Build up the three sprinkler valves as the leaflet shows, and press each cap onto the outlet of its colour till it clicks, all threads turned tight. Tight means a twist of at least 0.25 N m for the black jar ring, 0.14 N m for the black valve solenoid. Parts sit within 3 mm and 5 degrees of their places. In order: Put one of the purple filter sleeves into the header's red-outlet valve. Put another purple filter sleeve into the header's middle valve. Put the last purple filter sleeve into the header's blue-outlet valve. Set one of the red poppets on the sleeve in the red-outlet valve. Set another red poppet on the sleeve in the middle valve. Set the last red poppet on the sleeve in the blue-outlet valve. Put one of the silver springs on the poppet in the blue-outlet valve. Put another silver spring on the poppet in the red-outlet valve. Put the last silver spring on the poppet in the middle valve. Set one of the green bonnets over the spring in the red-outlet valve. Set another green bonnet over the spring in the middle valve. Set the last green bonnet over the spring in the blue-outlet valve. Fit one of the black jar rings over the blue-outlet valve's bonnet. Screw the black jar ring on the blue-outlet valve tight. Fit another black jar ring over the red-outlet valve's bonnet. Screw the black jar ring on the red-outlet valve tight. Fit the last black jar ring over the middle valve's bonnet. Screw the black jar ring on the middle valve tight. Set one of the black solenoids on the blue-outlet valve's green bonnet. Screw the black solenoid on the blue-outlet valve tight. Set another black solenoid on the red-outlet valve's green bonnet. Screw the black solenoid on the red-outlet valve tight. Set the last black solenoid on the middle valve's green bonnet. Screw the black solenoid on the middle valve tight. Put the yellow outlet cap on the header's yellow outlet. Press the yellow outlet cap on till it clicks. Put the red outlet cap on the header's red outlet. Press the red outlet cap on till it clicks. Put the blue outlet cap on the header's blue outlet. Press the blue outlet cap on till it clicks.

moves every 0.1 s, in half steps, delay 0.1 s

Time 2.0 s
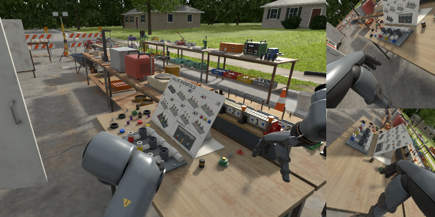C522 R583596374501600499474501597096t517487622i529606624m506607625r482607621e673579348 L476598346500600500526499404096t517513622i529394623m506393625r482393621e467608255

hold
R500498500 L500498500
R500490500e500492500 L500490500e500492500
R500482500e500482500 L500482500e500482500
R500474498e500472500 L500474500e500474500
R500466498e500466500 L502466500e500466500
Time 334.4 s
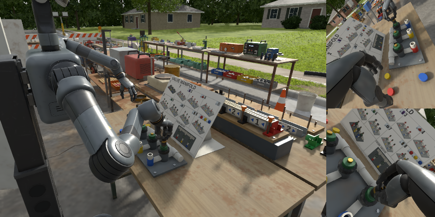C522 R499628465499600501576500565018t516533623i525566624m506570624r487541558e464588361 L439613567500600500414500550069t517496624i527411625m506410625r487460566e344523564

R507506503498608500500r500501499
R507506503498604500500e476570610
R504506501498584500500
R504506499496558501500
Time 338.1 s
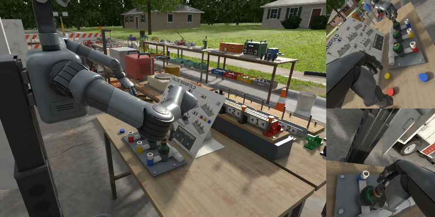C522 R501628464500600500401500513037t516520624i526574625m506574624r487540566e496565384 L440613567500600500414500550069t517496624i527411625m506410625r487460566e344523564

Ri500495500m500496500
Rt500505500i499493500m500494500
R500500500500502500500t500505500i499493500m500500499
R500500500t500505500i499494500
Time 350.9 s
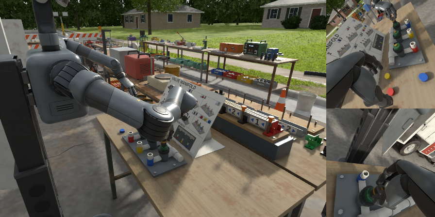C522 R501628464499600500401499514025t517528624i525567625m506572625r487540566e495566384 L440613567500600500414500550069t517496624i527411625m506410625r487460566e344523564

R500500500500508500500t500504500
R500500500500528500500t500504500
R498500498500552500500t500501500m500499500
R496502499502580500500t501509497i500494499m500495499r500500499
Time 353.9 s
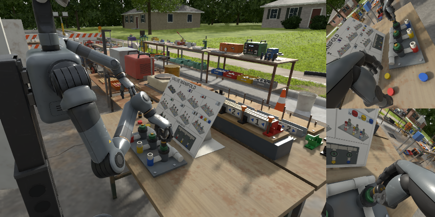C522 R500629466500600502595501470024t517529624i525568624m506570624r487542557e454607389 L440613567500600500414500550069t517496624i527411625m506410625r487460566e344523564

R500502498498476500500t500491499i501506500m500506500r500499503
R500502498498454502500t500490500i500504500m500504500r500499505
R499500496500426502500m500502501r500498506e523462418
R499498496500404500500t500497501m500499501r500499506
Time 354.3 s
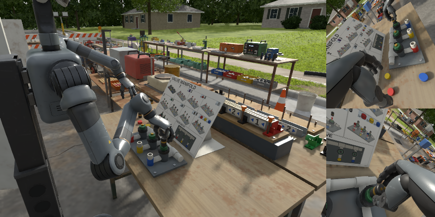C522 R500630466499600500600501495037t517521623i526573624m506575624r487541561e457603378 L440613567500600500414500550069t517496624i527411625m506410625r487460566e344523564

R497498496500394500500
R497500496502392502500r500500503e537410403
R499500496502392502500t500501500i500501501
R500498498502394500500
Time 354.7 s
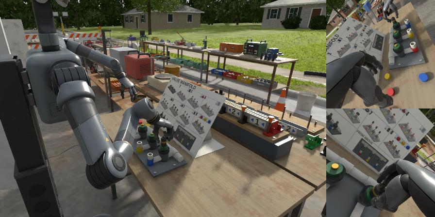C522 R499629465499600500573501568038t517519624i526573624m506574625r487540566e466584358 L440613567500600500414500550069t517496624i527411625m506410625r487460566e344523564

R502498498502398500500
R504498497500404502500
R506496497500408502500
R507496497500410500500
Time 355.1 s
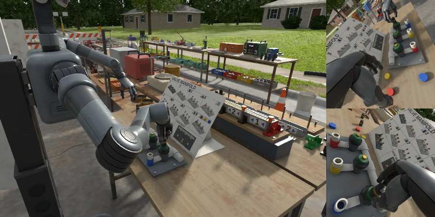C522 R499629464499600499507501600038t517520624i526574625m506574625r487540566e480562356 L440613567500600500414500550069t517496624i527411625m506410625r487460566e344523564

R506498499500408500500e541490543
R502496502500400502500
R502496502501394504500
R503496504500392502500
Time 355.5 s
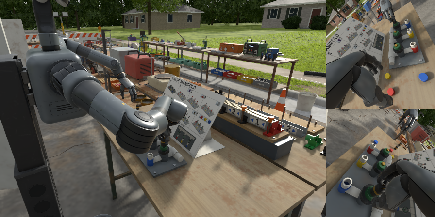C522 R501629464501600500439500579038t517520624i526574625m506574625r487540566e489563368 L440613567500600500414500550069t517496624i527411625m506410625r487460566e344523564

R503496504500400502500
R501496504498420500500
R500498502498446500500
R500498500498474500500
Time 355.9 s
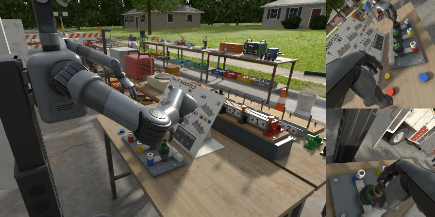C522 R501628464500600501403500524038t517520624i526574625m506574625r487540566e494566382 L440613567500600500414500550069t517496624i527411625m506410625r487460566e344523564

hold
hold
hold
R498500500500498500500t500504500i499494500m500495500
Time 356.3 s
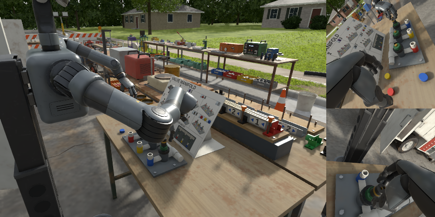C522 R501628464500600500402500518038t517520624i526574625m506574625r487540566e495566383 L440613567500600500414500550069t517496624i527411625m506410625r487460566e344523564

Rt500505500
Ri499493500m500494500
Rt500504500i499493499m500500499
R502500500t500504500i499493499
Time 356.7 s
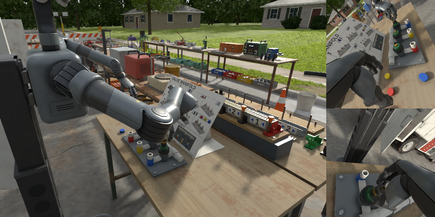C522 R501628464500600500401500517028t517524624i525568625m506570625r487540566e495566383 L440613567500600500414500550069t517496624i527411625m506410625r487460566e344523564

R502500500500502500500t500504500i500499499
Rt500504500
R502500500500504500500t500504500
R502500500500520500500t500504500i500499500m500501501
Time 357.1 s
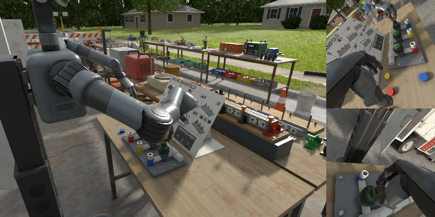C522 R501628464500600500402500518025t517528624i525567625m506571624r487540566e495566383 L440613567500600500414500550069t517496624i527411625m506410625r487460566e344523564

R500500500500540500500t500504500i500499500
R498502500502564500500t500504500
R496502501502584500500t500500499m500499500e472484430
R496502501500590500500t501511496i499493498m500494498r500500499
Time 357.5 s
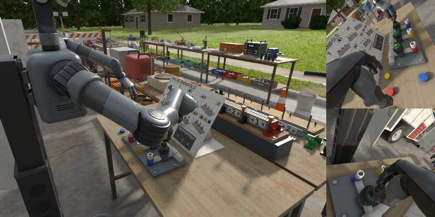C522 R501629464500600500415500553023t517531624i525568625m506572625r487540566e490565372 L440613567500600500414500550069t517496624i527411625m506410625r487460566e344523564

R498504502500592502500t503523491i499487496m500488496r500500497
R498504502502592500500t504531487i499483495m500485494
R501502504502592500500m500487495r500500497
R501502506502590500500r500500497
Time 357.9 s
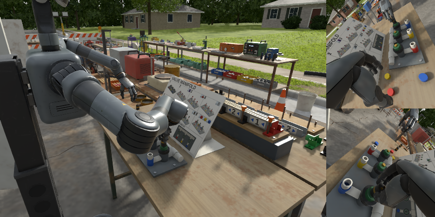C522 R500629464500600499470500595018t517533623i525567624m506569624r487540564e483560359 L439613567500600500414500550069t517496624i527411625m506410625r487460566e344523564

R501504506502590500500r500500497
R502504508502590500500r500500497
R503504507500590500500
R505504507500576498500r500501497
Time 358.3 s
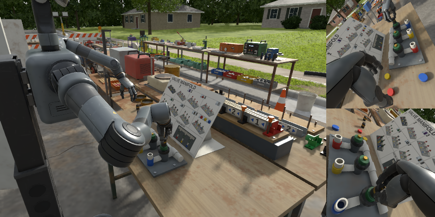C522 R499629465498600501537500593018t516532623i525566624m506569624r487540560e472573355 L439613566500600500414500550069t517496624i527411625m506410625r487460566e344523564

R507504507500556498500
R507504505500532498500
Rm500489496r500501499
hold
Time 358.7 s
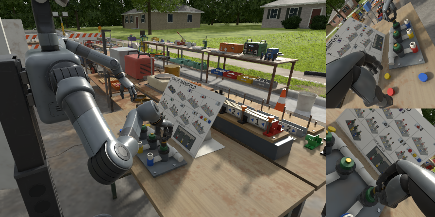C522 R499629465499600501566500575018t516532623i525565624m506568624r487541558e467582357 L439613566500600500414500550069t517496624i527411625m506410625r487460566e344523564

hold
R507504503498528500500t505530487r500501499
R507506503498554500500
R507506503498562500500
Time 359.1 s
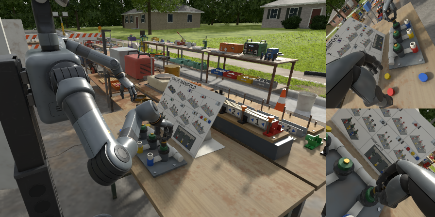C522 R499629465499600501576500565018t516532623i525566624m506568624r486542557e465587361 L439613566500600500414500550069t517496624i527411625m506410625r487460566e344523564

R507506503498558500500
R506504501498536498500
hold
R506504499498502500500
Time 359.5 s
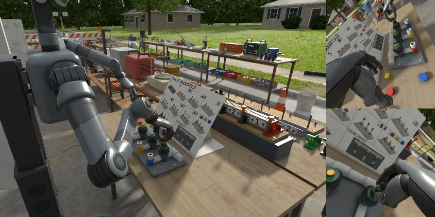C522 R499629466499600501593500536018t516532623i525566624m506569624r486543556e461595368 L439613567500600500414500550069t517496624i527411625m506410625r487460566e344523564

hold
R506504499498504500500
R506504501498524498500
R506504501498544498500
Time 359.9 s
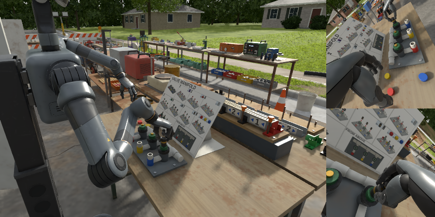C522 R499629466499600501594501533018t516532623i525566624m506568624r486543556e461597370 L439613567500600500414500550069t517496624i527411625m506410625r487460566e344523564

R506504501498552500500
R504504501498552500500
R504504499498532500500e497516537
Rt506530487
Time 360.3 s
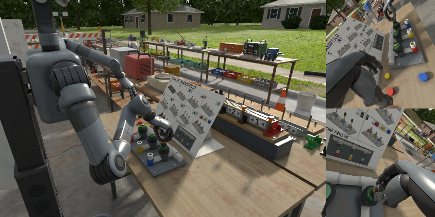C522 R499629466500600502600500497018t516532623i525566624m506569624r486543556e458603380 L439613567500600500414500550069t517496624i527411625m506410625r487460566e344523564

R504504497498502500500
hold
R504504499496504501500
R504504499496526501500
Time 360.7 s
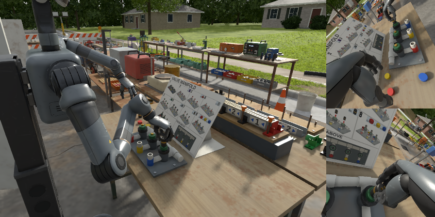C522 R499629466500600502600500495018t516532623i525566624m506569624r486543556e458603381 L439613567500600500414500550069t517496624i527411625m506410625r487460566e344523564

R504504499498548500500
R504504497498552500500
R502504500498546502500e458528567
R502504498496540503500e418536583
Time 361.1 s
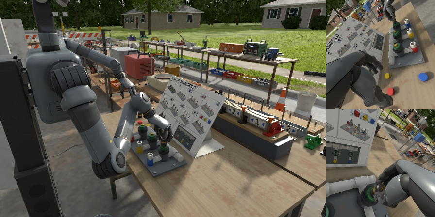C522 R500629467500600502593500464018t517532623i525566624m506569624r486543556e452609394 L439613567500600500414500550069t517496624i527411625m506410625r487460566e344523564

R499504496496524503500e430524562
R499504496496510501500
hold
hold
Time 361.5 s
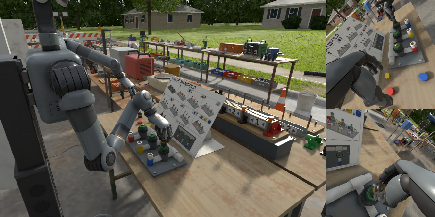C522 R500629467500600501586500449018t517533623i525566625m506569624r486543556e444612402 L439613567500600500414500550069t517496624i527411625m506410625r487460566e344523564

R499504496498498502500t503517494i499491497m500494498
Rt500502500i500499500m500499500
Rt500499500i500501500m500501500
Rt500499500i500501500m500502500
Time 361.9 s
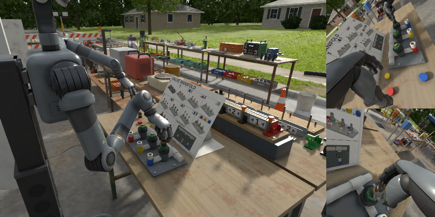C522 R500629467500600501587501450021t517530624i525567625m506569624r486543556e444612401 L440613567500600500414500550069t517496624i527411625m506410625r487460566e344523564

R499504496498498502500t500499500i500502500m500503500
R497504496498494502500t500499500i500503500m500503500
R498502498500478500500t499490500i501507500m500507500r500499503
R500500500500456500500t499489499m500505500r500498506
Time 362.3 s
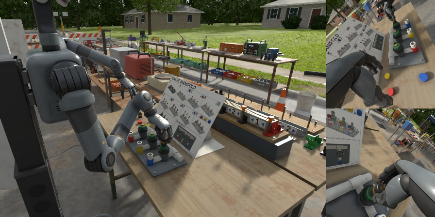C522 R500630466499600501590501457029t517527624i526571625m506573624r486542557e444611399 L440613567500600500414500550069t517496624i527411625m506410625r487460566e344523564

R500500498500430500500t500491500i500503500m500502501r500498508
R500500498500408502500t500497500m500498500r500499506
R499500496500396502500r500500504e529460387
R499500496502394500500t500501500
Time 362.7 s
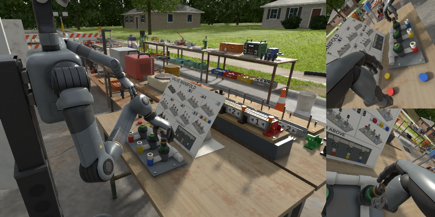C522 R500630466499600499598501520039t517519624i526574625m506575624r487540565e448606379 L440613567500600500414500550069t517496624i527411625m506410625r487460566e344523564

R498500498502396500500r500500502
R500498498502400502500
R500498500502418502500
R502498500502442500500
